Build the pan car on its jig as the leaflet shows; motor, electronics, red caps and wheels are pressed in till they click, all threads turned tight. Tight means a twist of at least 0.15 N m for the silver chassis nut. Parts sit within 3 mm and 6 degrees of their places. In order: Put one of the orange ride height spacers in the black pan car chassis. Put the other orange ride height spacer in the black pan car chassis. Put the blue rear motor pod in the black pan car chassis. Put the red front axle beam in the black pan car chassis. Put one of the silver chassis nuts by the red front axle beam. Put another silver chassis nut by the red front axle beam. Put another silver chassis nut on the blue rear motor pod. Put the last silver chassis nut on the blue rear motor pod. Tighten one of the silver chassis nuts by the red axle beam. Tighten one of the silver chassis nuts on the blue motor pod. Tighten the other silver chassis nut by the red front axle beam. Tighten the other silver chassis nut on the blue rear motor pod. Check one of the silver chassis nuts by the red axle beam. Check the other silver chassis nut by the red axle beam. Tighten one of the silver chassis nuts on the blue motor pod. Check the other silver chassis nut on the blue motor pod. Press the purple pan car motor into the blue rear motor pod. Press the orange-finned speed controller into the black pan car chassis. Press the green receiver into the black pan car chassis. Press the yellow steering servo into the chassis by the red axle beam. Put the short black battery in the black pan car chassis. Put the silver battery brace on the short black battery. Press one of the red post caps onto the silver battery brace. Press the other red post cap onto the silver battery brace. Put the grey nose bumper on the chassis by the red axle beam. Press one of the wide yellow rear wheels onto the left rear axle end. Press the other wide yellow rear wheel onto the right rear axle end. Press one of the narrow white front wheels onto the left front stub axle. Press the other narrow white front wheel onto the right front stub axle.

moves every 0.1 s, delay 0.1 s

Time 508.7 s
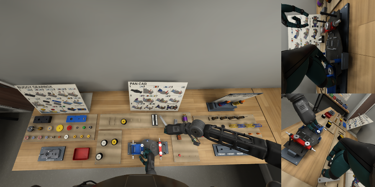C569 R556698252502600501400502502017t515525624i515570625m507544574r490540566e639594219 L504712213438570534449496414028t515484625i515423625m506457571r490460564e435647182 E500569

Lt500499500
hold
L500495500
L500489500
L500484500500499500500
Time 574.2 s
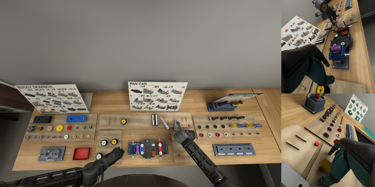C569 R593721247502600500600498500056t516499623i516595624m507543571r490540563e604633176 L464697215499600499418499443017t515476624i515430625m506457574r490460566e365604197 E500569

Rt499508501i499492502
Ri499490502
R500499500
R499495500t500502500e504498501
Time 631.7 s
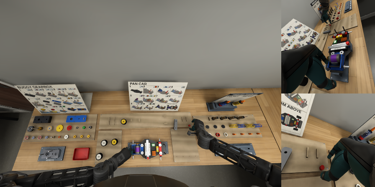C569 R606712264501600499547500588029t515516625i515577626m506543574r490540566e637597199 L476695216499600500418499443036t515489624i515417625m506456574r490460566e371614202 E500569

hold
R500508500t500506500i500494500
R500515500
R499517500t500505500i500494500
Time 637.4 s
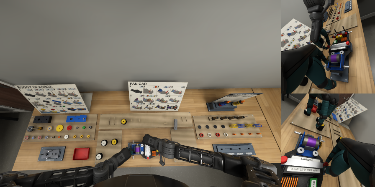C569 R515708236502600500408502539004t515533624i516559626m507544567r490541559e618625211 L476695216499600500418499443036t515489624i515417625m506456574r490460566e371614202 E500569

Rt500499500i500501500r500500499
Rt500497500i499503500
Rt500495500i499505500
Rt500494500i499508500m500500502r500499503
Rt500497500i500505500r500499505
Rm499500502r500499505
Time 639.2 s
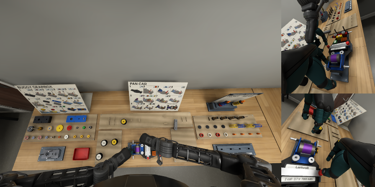C569 R511703238502600499408502540014t515527624i515567626m506543574r490541566e616627213 L476695216499600500418499443036t515489624i515417625m506456574r490460566e371614202 E500569

R500506500
R500507500
R500510500
R500514499
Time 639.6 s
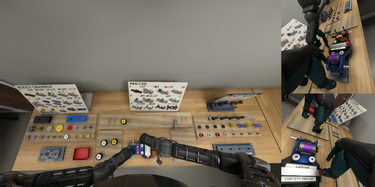C569 R512707237502600499408502539014t515526624i515567626m506543574r490541566e616630212 L477697215499600500418499443036t515489624i515417625m506456574r490460566e372615200 E500569

R501518499
R502519499t501504500
hold
Rt502506501
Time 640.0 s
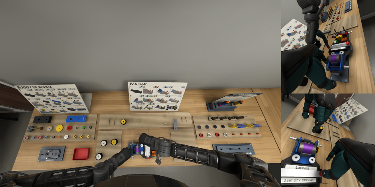C569 R511707237503600499408503539017t514523624i515567626m506543574r490541566e615631213 L477697215499600500418499443036t515489624i515417625m506456574r490460566e372616200 E500569

R503517499
R503511499t503507501
R503505499t503507500
R502499500t503507500
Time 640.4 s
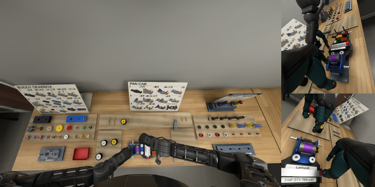C569 R511707236504600498408504539016t514525625i515567626m506543574r490541566e615631213 L477697215499600500418499443036t515489624i515417625m506456574r490460566e372616200 E500569

R502494500
R506494498
R511496496501500501500t500498500
R512499496t499496500
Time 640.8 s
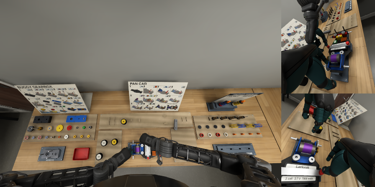C569 R512703237503600499408503540009t517532625i515567626m506543574r490541566e617627213 L476695216499600500418499443036t515489624i515417625m506456574r490460566e371614202 E500569

R508500498
R505506500t499497500
R502511500
R500512499e497502502
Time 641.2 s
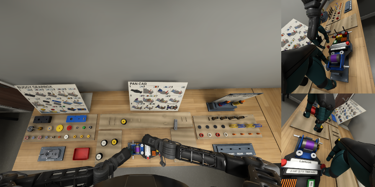C569 R516704236502600500408502539013t516527625i515567626m506543574r490541566e619624211 L476695216499600500418499443036t515489624i515417625m506456574r490460566e371614202 E500569

R499510499
R500507500
R500503500
hold
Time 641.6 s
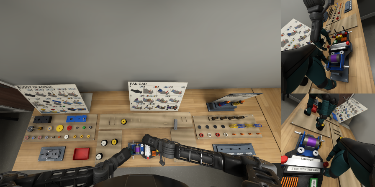C569 R516710235502600500408502539014t515527625i515567626m506543574r490541566e619627211 L477697215499600500418499443036t515489624i515417625m506456574r490460566e372616200 E500569

hold
Rt499506500i500494500
hold
Rt500506500i500493500
Rt501506500i501493500
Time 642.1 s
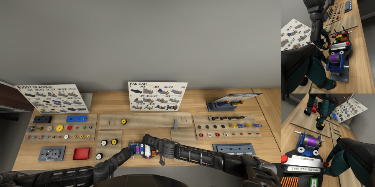C569 R516710235502600500408502539008t515531625i515563626m506543574r490541566e619627211 L477697215499600500418499443036t515489624i515417625m506456574r490460566e372616200 E500569

Rt500505500i501493500
Rt500503498i501495498
Rt500508497i501491496m500500498r500500498
Rt502511496i502489495m500500497r500500497
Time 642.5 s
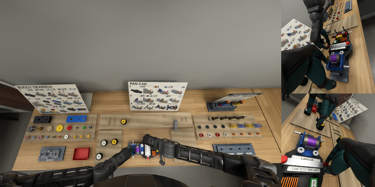C569 R516710235502600500408502539003t515533625i516559626m506543574r490541566e619627211 L476697215499600500418499443036t515489624i515417625m506456574r490460566e372616200 E500569

Rm500500497r500500497
Rt502509497i502491497m500500497r500500497
Rt501505499i500495499m500500497r500500497
Rt501504499m500500497r500500497
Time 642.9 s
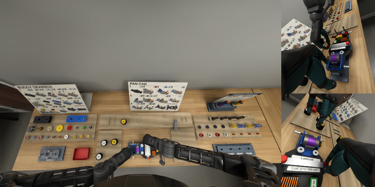C569 R516710235502600500408502539002t515534624i516559625m507543570r490541562e619627211 L477697215499600500418499443036t515489624i515417625m506456574r490460566e372616200 E500569

Rr500501498
R500499500
R500498500r500501500
R500498500
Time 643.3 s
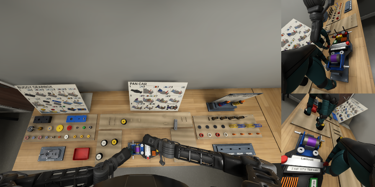C569 R516710235502600500408502539003t515534624i516559626m507544568r490541559e619627211 L477697215499600500418499443036t515489624i515417625m506456574r490460566e372616200 E500569

hold
hold
R500495500
R500491500
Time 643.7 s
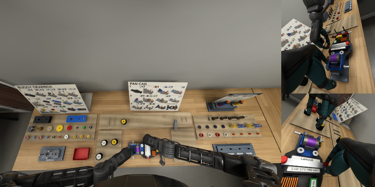C569 R516709235502600500408502539003t515533624i516559626m507544568r490542559e619627211 L477697215499600500418499443036t515489624i515417625m506456574r490460566e372616200 E500569

hold
R500498500
hold
hold
R500502501497500502500
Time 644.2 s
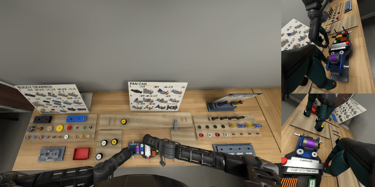C569 R516707235502600500408502539003t515533624i516559626m507544568r490542559e620626211 L477697215499600500418499443036t515489624i515417625m506456574r490460566e372616200 E500569

R500504501494500503500
R501507502
R500508500498500501500
R499506500
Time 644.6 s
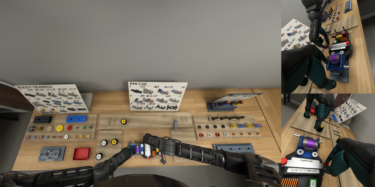C569 R516708235500600495408502539003t515533624i516559626m507544568r490542559e620626213 L477697215499600500418499443036t515489624i515417625m506456574r490460566e372616200 E500569

hold
hold
hold
Rt501502499i500498499
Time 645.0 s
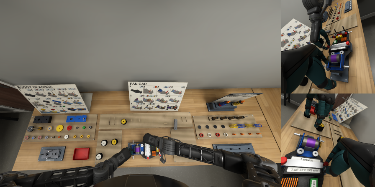C569 R516710235499600494408502539003t515533624i516559626m507544568r490542559e620626213 L477697215499600500418499443036t515489624i515417625m506456574r490460566e372616200 E500569

Rt500501500i500501500
Rt500498500i500502500
Rt500496500i500504500
Rt500493500i499508500m500500502r500499502
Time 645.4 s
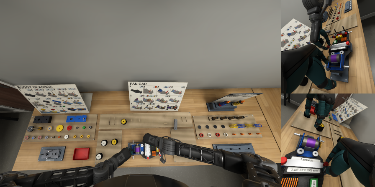C569 R516710235499600494408502539005t515532624i516560626m507544568r490542559e620626213 L477697215499600500418499443036t515489624i515417625m506456574r490460566e372616200 E500569

Rt500495500r500499504
Rt500498500i499504500m500500502r500499505
Rm500500502
R500497500m500500502r500500503
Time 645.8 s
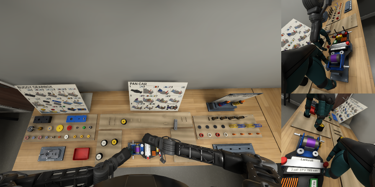C569 R516710235499600494408502539014t515526624i515567626m507544570r490541563e620626213 L477697215499600500418499443036t515489624i515417625m506456574r490460566e372616200 E500569

R500491500m500500502
R500487500m499500502
R500488500i500499499m499500502
R497492501501500499500m500500502
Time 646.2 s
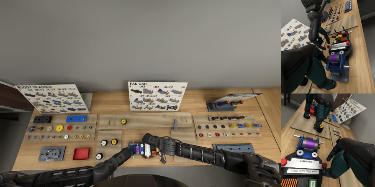C569 R516707235499600494408502539014t515526624i515568626m507543572r490541566e621625214 L477697215499600500418499443036t515489624i515417625m506456574r490460566e372616200 E500569

R492497502503500498500
R488499502504500498500
R488500502504500499500
R493501502503500499500
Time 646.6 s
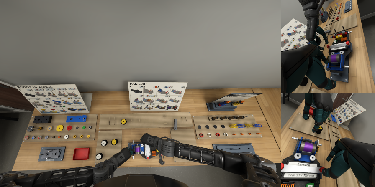C569 R513705236501600497408502539014t515527624i515567625m507543574r490541566e619628213 L476697215499600499418499443036t515489624i515417625m506456574r490460566e372616200 E500569

R497502501
R500504500
R500505499
R500507499
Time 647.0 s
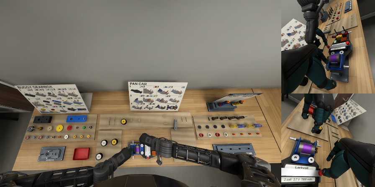C569 R512706237502600500408502539014t515527624i515567625m507543574r490541566e617629212 L477697215499600500418499443036t515489624i515417625m506456574r490460566e372616200 E500569

R499509500
R500512500
R501517500
R502519500t501504500
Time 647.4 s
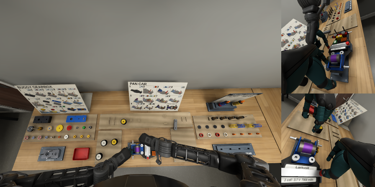C569 R511707237502600500408502539017t514524624i515567625m507543574r490541566e616630212 L477697215499600500418499443036t515489624i515417625m506456574r490460566e372616200 E500569

Rt502506500
hold
Rt502507500
R503515499t502508500
